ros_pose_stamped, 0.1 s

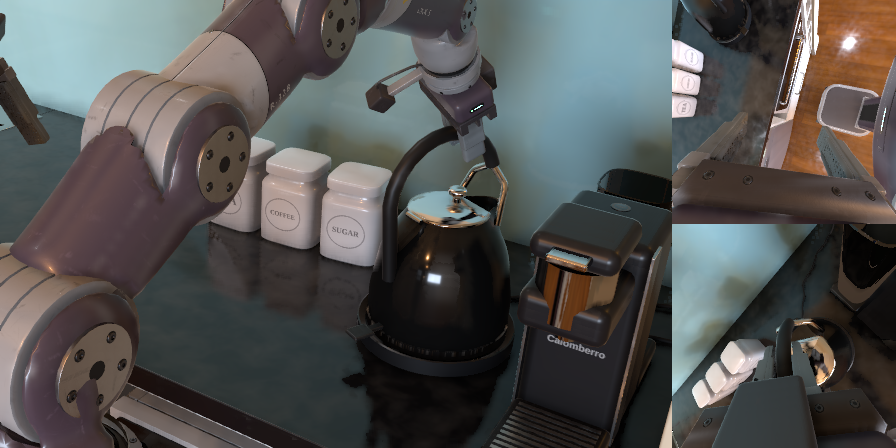R 735 -209 273, 56 -1 -83, -48 -82 -32, 23. L 303 121 301, 31 -30 -90, -95 -7 -30, 94. Camera -263 -581 661, 79 43 -44, 50 -86 6
right_pose: {position: {x: 0.7346, y: -0.2087, z: 0.2733}, orientation: {x: -0.912, y: 0.287, z: -0.281, w: 0.085}}
right_gripper: {position: 0.0231}
left_pose: {position: {x: 0.3028, y: 0.1214, z: 0.3010}, orientation: {x: -0.698, y: 0.681, z: -0.222, w: 0.000}}
left_gripper: {position: 0.0940}

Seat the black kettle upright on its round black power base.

right_pose: {position: {x: 0.7322, y: -0.2077, z: 0.2683}, orientation: {x: -0.914, y: 0.287, z: -0.276, w: 0.083}}
right_gripper: {position: 0.0000}
left_pose: {position: {x: 0.3022, y: 0.1216, z: 0.3015}, orientation: {x: -0.698, y: 0.681, z: -0.223, w: 0.000}}
